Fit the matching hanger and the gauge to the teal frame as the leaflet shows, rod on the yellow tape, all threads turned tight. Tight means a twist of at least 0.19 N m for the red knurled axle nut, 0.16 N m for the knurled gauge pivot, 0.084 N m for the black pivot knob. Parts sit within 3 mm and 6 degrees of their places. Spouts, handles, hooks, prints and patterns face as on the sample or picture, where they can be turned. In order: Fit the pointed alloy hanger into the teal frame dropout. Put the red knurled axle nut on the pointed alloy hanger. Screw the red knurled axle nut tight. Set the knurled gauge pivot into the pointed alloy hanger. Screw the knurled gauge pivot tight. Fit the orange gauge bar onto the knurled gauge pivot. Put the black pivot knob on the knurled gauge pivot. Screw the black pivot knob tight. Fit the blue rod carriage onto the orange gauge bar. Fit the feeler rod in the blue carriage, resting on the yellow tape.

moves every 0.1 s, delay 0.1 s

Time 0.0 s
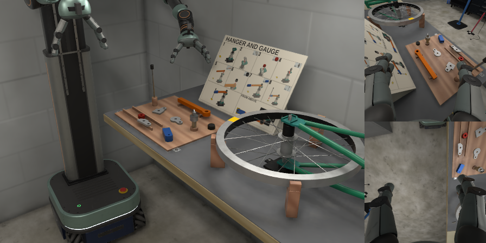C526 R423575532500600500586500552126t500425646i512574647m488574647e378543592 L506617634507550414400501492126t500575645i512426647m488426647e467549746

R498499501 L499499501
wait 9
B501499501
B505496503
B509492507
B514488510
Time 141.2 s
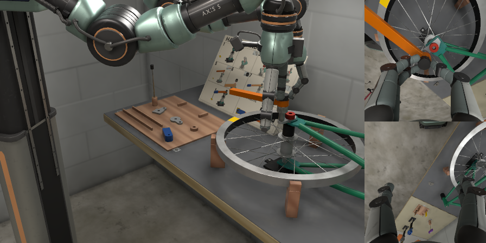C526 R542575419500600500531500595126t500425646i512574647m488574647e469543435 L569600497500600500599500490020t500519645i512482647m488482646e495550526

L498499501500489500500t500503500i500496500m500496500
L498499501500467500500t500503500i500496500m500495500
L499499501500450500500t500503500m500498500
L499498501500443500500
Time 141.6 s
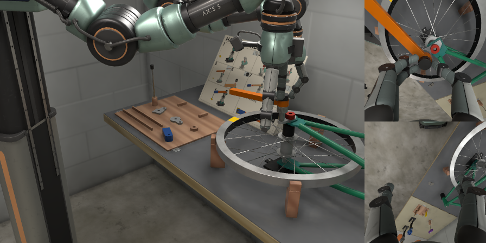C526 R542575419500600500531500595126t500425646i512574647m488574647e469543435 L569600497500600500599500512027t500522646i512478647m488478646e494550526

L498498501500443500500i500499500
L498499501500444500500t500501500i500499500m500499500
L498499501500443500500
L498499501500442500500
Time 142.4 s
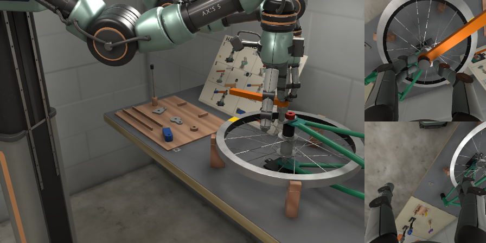C526 R542575419500600500531500595126t500425646i512574647m488574647e469543435 L568600497500600500477500597031t500524646i512476647m488476646e494550526

L498499500500443500500
L498499500500444499500
L498499499500442499500
L498499499500444500500
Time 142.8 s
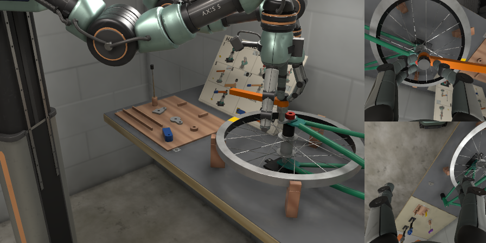C526 R542575419500600500531500595126t500425646i512574647m488574647e469543435 L568600497500600500412500547031t500524646i512476647m488476646e494550526

L498499499500444500500
L499498500500443500500
L499499500500442500500
L499499500500443500500
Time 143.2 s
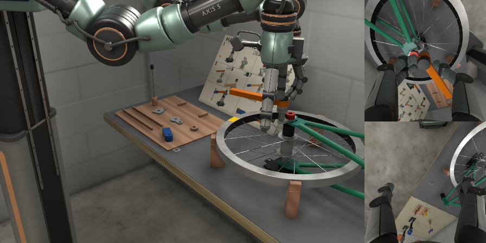C526 R542575419500600500531500595126t500425646i512574647m488574647e469543435 L568600496500600500406500467031t500525646i512476647m488476646e494550525

L499499500500444500500
L500498500500444499500
L500498500500443499500
L499499500500443500500
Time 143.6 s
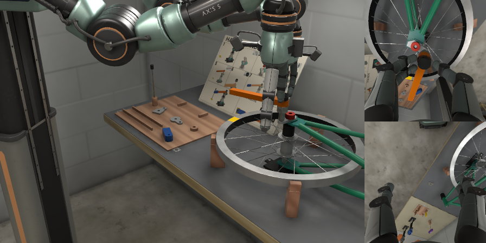C526 R542575419500600500531500595126t500425646i512574647m488574647e469543435 L569600496500600500472500404031t500525646i512476647m488476646e494550525

L499499500500444500500
L499499501500443500500t500494500i500505500m500504501
L499499501500443500500
L499499501500449500500t500494500i500505500m500505500
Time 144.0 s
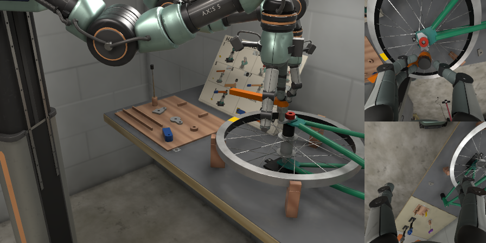C526 R542575419500600500531500595126t500425646i512574647m488574647e469543435 L569600496500600500544500410030t500524646i512477647m488477646e494550525

L499499500500470499500t500499500i500505500m500506500
L499499501i500505500m500506500
L498499501500499500500i500501500m500506500
L499499500500506500500t500494498i500502499m500502499
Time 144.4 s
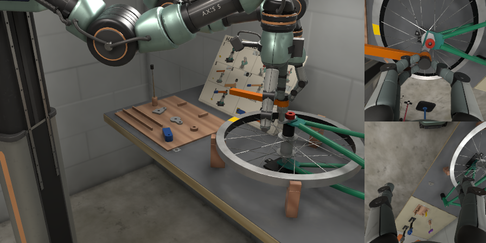C526 R542575419500600500531500595126t500425646i512574647m488574647e469543435 L569600496500600500580500441021t500520646i512482647m488482647e494550525

L499499500500526500500t500489497i500505498m500503498
L499499500500546500500i500506498m500504498
L498499500500555500500t500491497m500505498
L497498500500557500500t500490496i500508497m500507497
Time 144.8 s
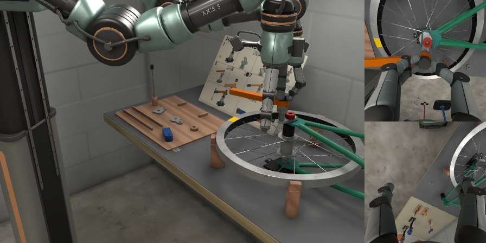C526 R542575419500600500531500595126t500425646i512574647m488574647e469543435 L569600496500600500555500416019t500518646i512482647m488482647e494550525

L497498501500558500500t500489496i500509497m500508497
L498499501500558500500t500488496i500510497m500509497
L498499501500557500500
L498498501500556500500
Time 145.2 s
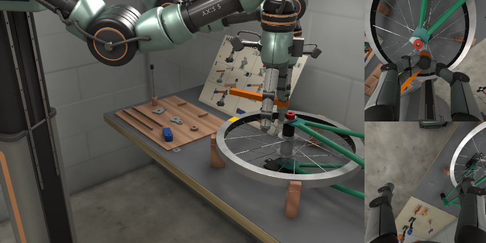C526 R542575419500600500531500595126t500425646i512574647m488574647e469543435 L568600496500600500473500404019t500518646i512482647m488483647e494550525

L498498501500556500500
L498499501500556500500
L498499501500556500500
L498498501500557500500
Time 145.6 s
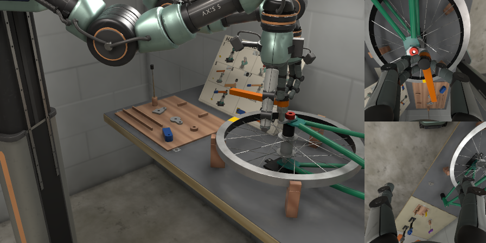C526 R542575419500600500531500595126t500425646i512574647m488574647e469543435 L568600497500600500411500455019t500518646i512482647m488483647e494550525

L498498501500558500500
L499499501500557500500
L499499501500557500500
L498498501500556500500
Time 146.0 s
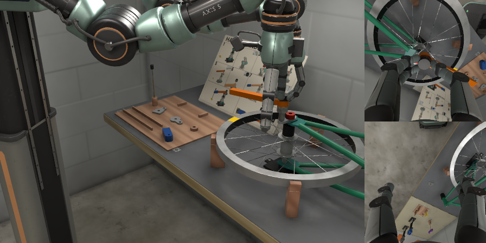C526 R542575419500600500531500595126t500425646i512574647m488574647e469543435 L568600497500600500407500538019t500518646i512482647m488483647e494550526

L499499500500557500500
L499499500500558500500
L499498500500557500500
L499499500500556500500
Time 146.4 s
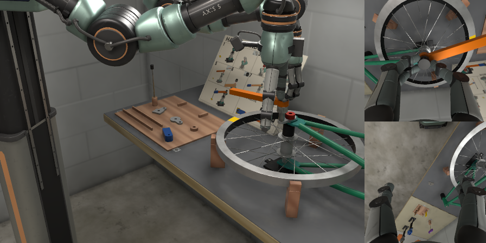C526 R542575419500600500531500595126t500425646i512574647m488574647e469543435 L569600497500600500466500594019t500518646i512482647m488483647e494550526

L499499500500557500500
L498498500500557500500
L498499500500557500500
L498499500500558500500
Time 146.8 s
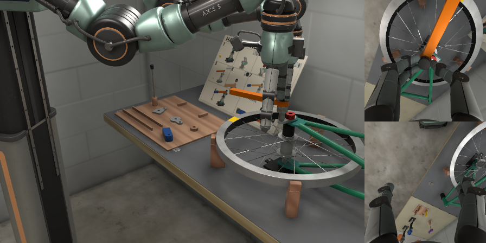C526 R542575419500600500531500595126t500425646i512574647m488574647e469543435 L569600497500600500546500589019t500518646i512482647m488483647e494550526

L498498500500557500500
L498499500500556499500
L498499500500555499500
L498498500500539500500
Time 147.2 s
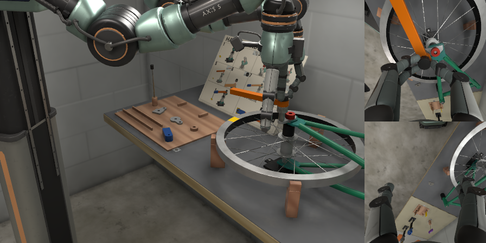C526 R542575419500600500531500595126t500425646i512574647m488574647e469543435 L569600497500600500597500524019t500518646i512482647m488483647e495550526

L498499500500517500500
hold
hold
Lt500490496i500508497m500507497
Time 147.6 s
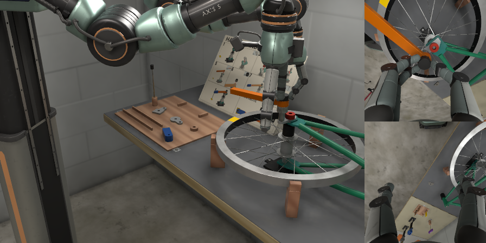C526 R542575419500600500531500595126t500425646i512574647m488574647e469543435 L569600497500600500599500489019t500518646i512482647m488483647e494550526

L498498501500499500500t500496499i500503499m500503499
Lt500501500i500499500m500499500
L498499501500495500500t500502500i500498500m500498500
L498499501500476500500t500503500i500497500m500497500
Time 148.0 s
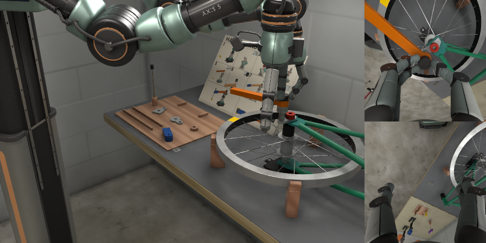C526 R542575419500600500531500595126t500425646i512574647m488574647e469543435 L569600497500600500600500491021t500520646i512481647m488482647e494550526

L499499501500455500500t500503500i500496500m500496500
L499498501500444500500t500505499i500495500m500495500
L498498501500444500500
L498499501500443500500t500502499
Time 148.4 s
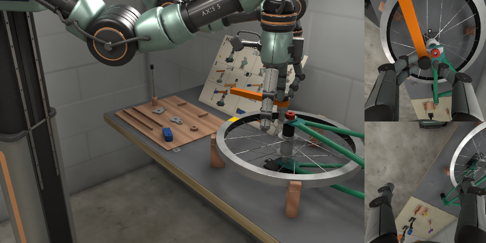C526 R542575419500600500531500595126t500425646i512574647m488574647e469543435 L569600497500600500585500553030t500524646i512477647m488478647e494550526

L498499501500443500500
L498499501500443500500
L498499501500443500500
L498499501500444500500
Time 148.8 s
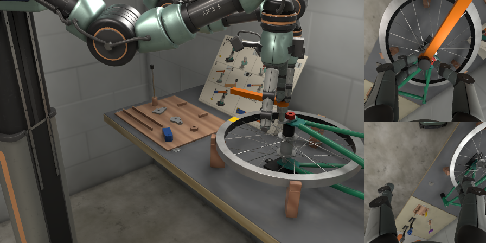C526 R542575419500600500531500595126t500425646i512574647m488574647e469543435 L569600497500600500517500598032t500525645i512476647m488476647e494550526

L498498500500442500500
L497498500500443500500
L497499499500444500500
L498499500500444500500
